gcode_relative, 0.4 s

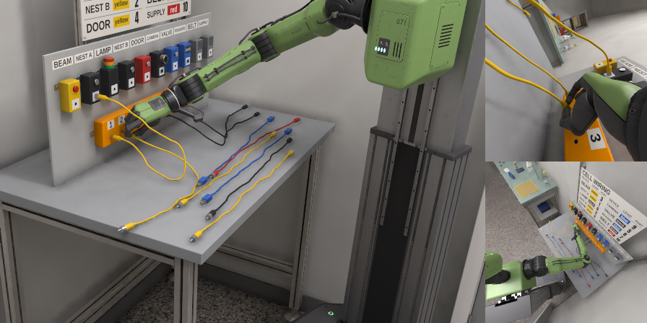R 487 -560 76, 42 -49 -76, 91 28 32, 2, tips 17 35 106, 19 59 109, 7 46 62, -10 44 55. Base. Camera 1352 712 676, -66 -63 -40, -71 70 6

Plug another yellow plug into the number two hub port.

G91 G1 X1.5 Y-4.3 Z-1.1 A0.9 B-1.1 C0.7 S0.0
